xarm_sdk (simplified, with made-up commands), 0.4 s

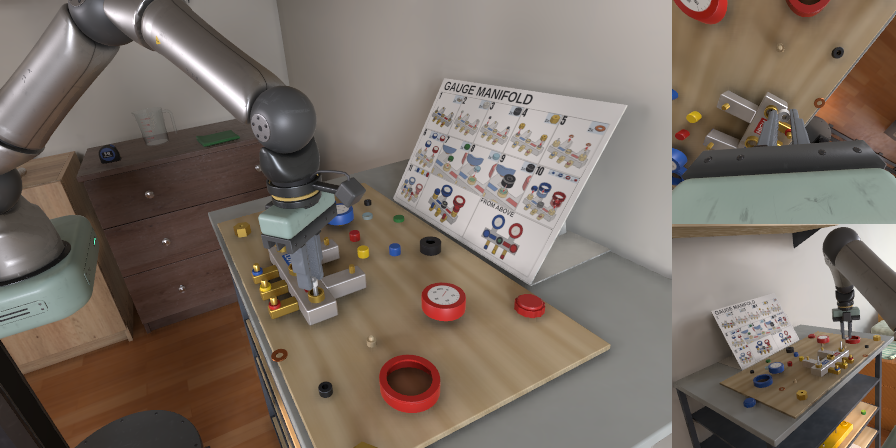R 483 -387 103, 0 0 -100, -81 -58 0, 17. Camera 349 -864 439, 32 83 -46, 91 -41 -11
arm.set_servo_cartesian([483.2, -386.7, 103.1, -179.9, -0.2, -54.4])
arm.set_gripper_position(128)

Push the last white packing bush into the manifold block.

arm.set_servo_cartesian([494.9, -360.1, 108.7, -180.0, 0.0, -56.1])
arm.set_gripper_position(74)
